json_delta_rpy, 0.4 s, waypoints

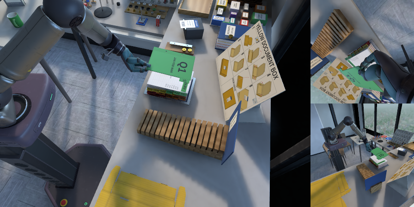R 512 323 180, 99 -11 -7, -8 -14 -99, 0, tips 15 41 123, 19 54 125, 6 51 124, -10 42 57, -20 38 54. Base. Camera 589 -329 882, -4 54 -84, 100 5 -2

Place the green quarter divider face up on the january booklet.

{"arm": {"position": {"x": -2.0, "y": -0.8, "z": -24.1}, "rotation": {"roll": -8.7, "pitch": -0.4, "yaw": -2.5}, "thumb": {"thumb_x": 4.5, "thumb_y": 34.9, "thumb_z": -20.0}, "index": {"index_x": 0.4, "index_y": -17.5, "index_z": -8.4}, "middle": {"middle_x": -1.5, "middle_y": -16.9, "middle_z": -10.6}, "ring": {"ring_x": -0.3, "ring_y": -0.6, "ring_z": 0.0}, "little": {"little_x": 0.8, "little_y": 0.0, "little_z": 0.4}}, "base": {"forward": 0.1, "left": 0.1, "turn_left": 0.0}}
